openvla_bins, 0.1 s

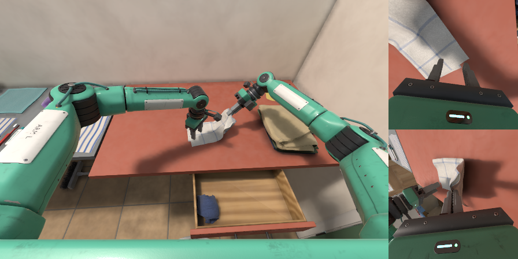R 175 -78 762, -68 61 41, 68 34 65, 2. L 12 18 745, 0 66 75, -57 62 -54, 46. Base. Head 0 48. Camera 1444, 0 -66 -75

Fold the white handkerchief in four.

128 128 128 128 128 128 0 127 129 127 128 120 120 106 128 128 128 128 128
